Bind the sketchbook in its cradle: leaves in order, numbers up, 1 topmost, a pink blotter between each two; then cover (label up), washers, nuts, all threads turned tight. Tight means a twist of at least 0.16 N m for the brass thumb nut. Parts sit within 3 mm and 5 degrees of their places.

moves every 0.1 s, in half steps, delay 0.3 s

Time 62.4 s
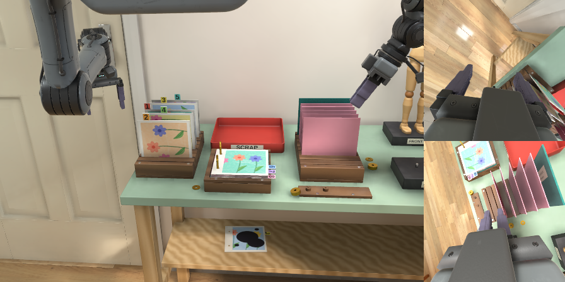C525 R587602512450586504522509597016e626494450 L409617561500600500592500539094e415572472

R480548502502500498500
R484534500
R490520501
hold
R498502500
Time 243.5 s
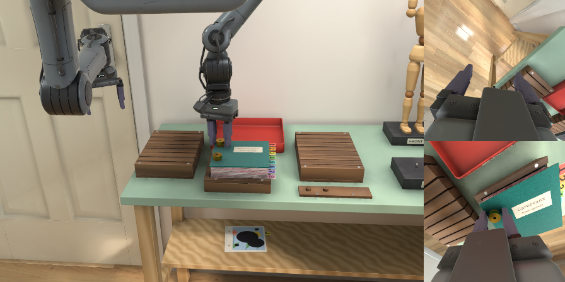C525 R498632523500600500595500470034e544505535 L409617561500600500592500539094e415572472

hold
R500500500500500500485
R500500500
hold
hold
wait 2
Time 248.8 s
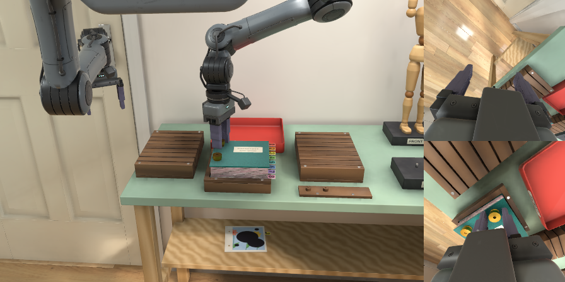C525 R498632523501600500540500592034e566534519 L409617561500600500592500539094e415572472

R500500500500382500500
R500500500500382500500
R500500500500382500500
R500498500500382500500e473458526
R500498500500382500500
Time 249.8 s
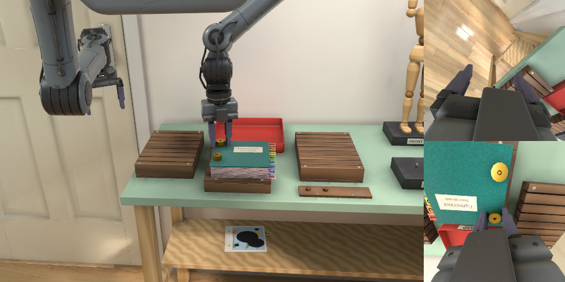C525 R498632523500600500403500475034e555515531 L409617561500600500592500539094e415572472

R500500500500382500500e504502500
R498498500500382500500e500500500
R500500500498382500500e498498500
R500500500498382500500e500500500
R500500500500382500500e502500500
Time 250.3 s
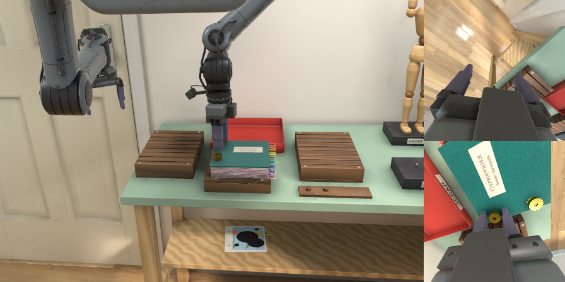C525 R498632523500600500481501402034e552512533 L409617561500600500592500539094e415572472

R500500500500382500500
R500500500500382500500e471468512
R500500500500382500500
R500500500500408498500
R500500500498456498500
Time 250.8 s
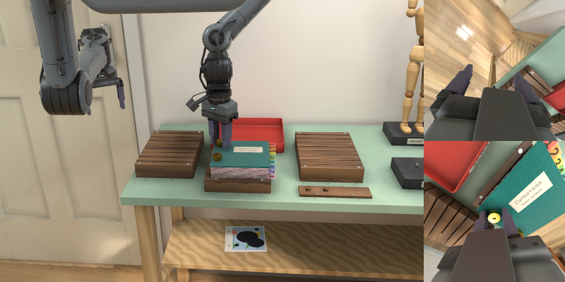C525 R498632523500600500580500440034e550510533 L409617561500600500592500539094e415572472

hold
R502500500500500500500
hold
hold
R500500500500500500485
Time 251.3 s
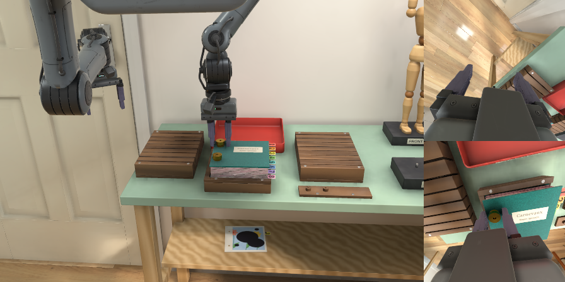C525 R498632523501600500599499489034e543504535 L409617561500600500592500539094e415572472

hold
hold
hold
hold
hold
R500500500500528500500
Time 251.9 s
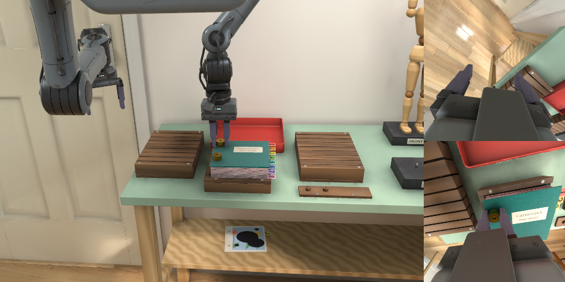C525 R498632523501600500599499489023e543504535 L409617561500600500592500539094e415572472

R500500500500574500494
R500500500500606500500
R500500500500618500500e562560476
R500500500502618500500
R502500500502618500500
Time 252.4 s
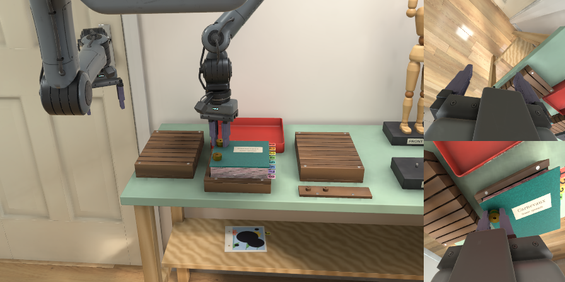C525 R498632523501600500589499454023e546507535 L409617561500600500592500539094e415572472

R502500500502618500500
R500500500502618500500
R500500500502618500500
R500500500502618500500
R502500500502618500500
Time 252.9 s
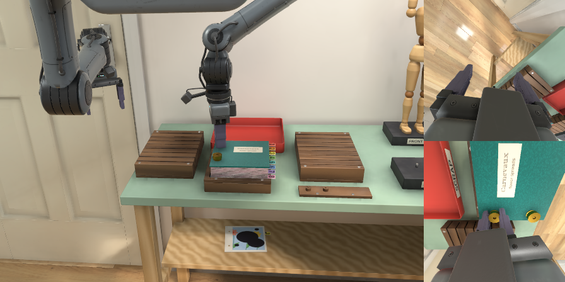C525 R498632523501600500497500400023e559520528 L409617561500600500592500539094e415572472

R502500500502618500500e516526480
R502500500502618500500
R500500500502618500500
R500500500502618500500
R500500500500618500500
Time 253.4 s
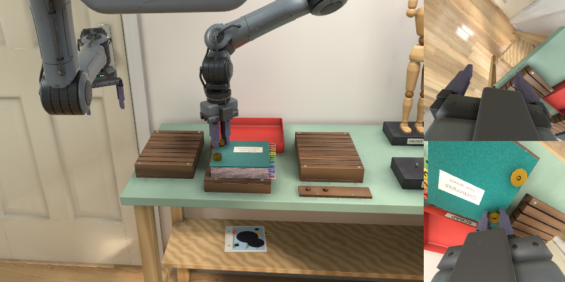C525 R498632523501600500409500460023e564530522 L409617561500600500592500539094e415572472

R500500500500618500500
R500500500502618500500e505526477
R500500500502618500500e504518483
R500500500500618500500e501506494
R500500500500618500500e501504496
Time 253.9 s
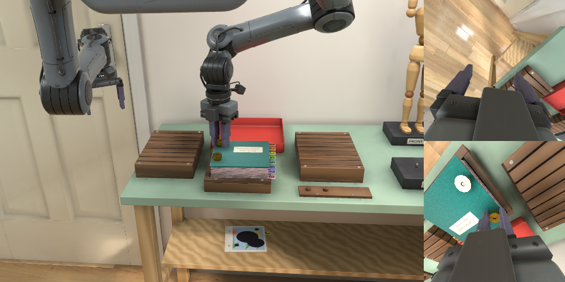C525 R498632523501600500424500565023e567539514 L409617561500600500592500539094e415572472

R500500500502618500500e502500500
R500500500502620500500e500496504
R500500500502618500500e502500500
R500500500502618500500e502500500
R500500500502618500500e501506494
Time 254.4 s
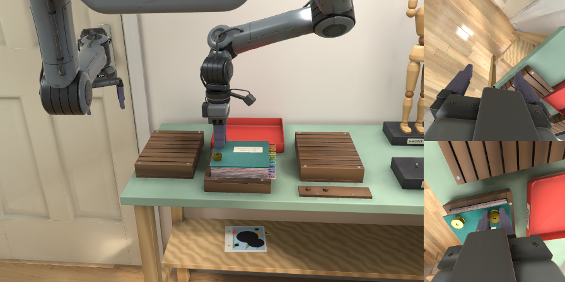C525 R498632523501600500525500597023e567542512 L409617561500600500592500539094e415572472

R500500500500618500500
R500500500500618500500
R500500500502592500511
R500500500502544500500e501506494
hold
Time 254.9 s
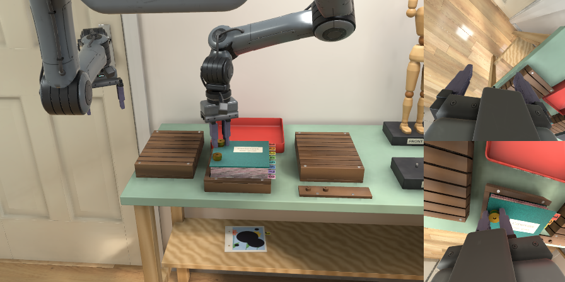C525 R498632523501600500598500519023e567544510 L409617561500600500592500539094e415572472

R502500500500500500500
hold
R500500500
R498500500500474500500
R498500500500426500500e498468532
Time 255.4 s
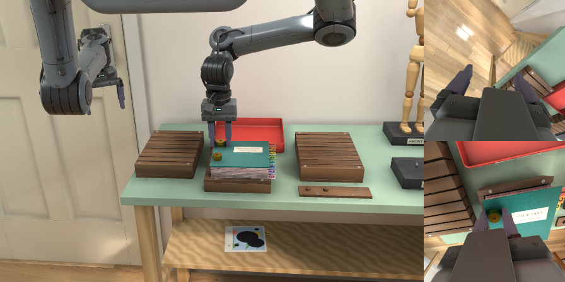C525 R498632523501600500599499489034e567546507 L409617561500600500592500539094e415572472

R500500500498392500500e498454545
R502498502498382500500
R500500500500382500500
R500500498500382500500e492466529
R500500500500382500500
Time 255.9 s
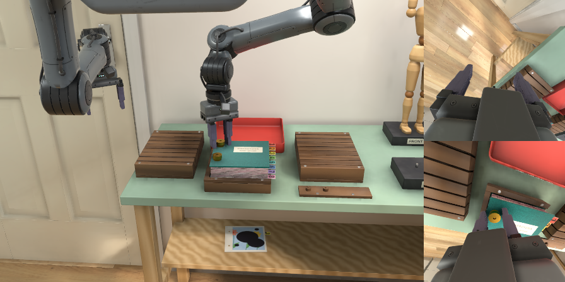C525 R498632523501600500589500546034e567541513 L409617562500600500592500539094e415572472

R500498502500382500500
R500500500498382498500
R500500500498382498500
R500500500500382500500
R500498500500382500500
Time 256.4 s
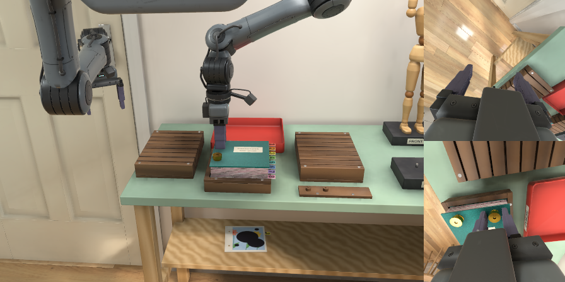C525 R498632523500600500497500600034e565532520 L409617561500600500592500539094e415572472

R500500500498382500500
R498500500498382500500
R500500500500382500500e473460524
R500500500500382500500
R500500500498382500500
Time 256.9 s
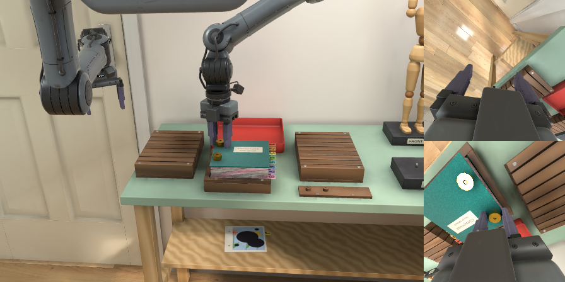C525 R498632523501600500409501540034e560523527 L409617561500600500592500539094e415572472

R500498500498382500500
R500498500500384500500e485482508
R500500500500384500500e500500500
R502502500498382500500e500500500
R500500500498382500500e498494502
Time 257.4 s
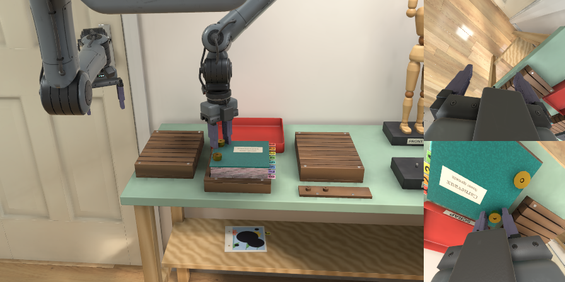C525 R498632523501600500424501435034e552513532 L409617561500600500592500539094e415572472

R500500502500382500500e500500500
R500500500500380500500e502500500
R500500500500382500500e490492503
R500500500500382500500
R498500500498382500500
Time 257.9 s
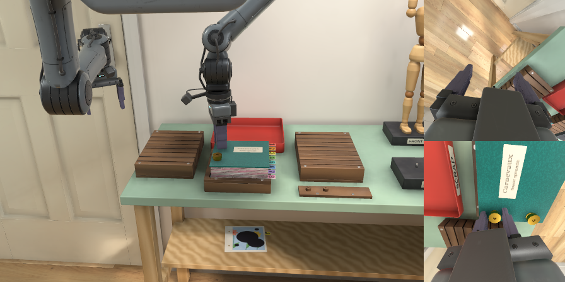C525 R498632523501600500525500403034e552512533 L409617561500600500592500539094e415572472

R500498500498382500500
R500498500500410500500
R500500500500456500500
hold
hold
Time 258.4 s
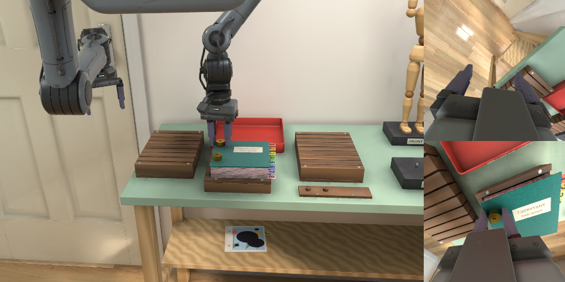C525 R498632523500600500598500478034e544505535 L409617561500600500592500539094e415572472

R500500500500502500485
hold
hold
hold
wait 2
R502500500500508500500
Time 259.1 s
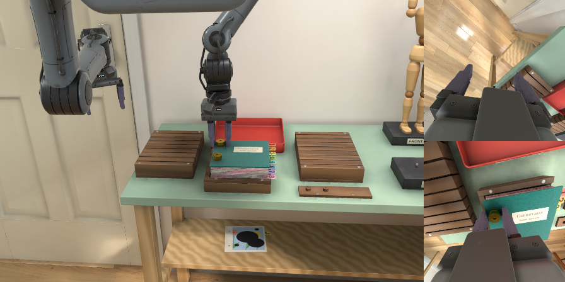C525 R498632523500600500599500489034e542503535 L409617561500600500592500539094e415572472

R500500500500548500494
R500500498500592500500
R500500498500610500500e564560480
R500500500500614500500e575578469
R502500502500616500500
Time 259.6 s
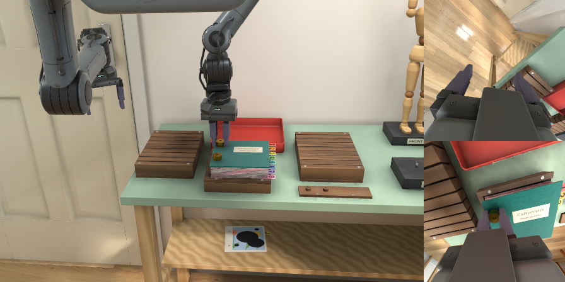C525 R498632523500600500596500473023e544505535 L409617561500600500592500539094e415572472

R502500500500614500500
R500500500502614500500
R500500500502614500500
R500500500500614500500
R500500500500614500500
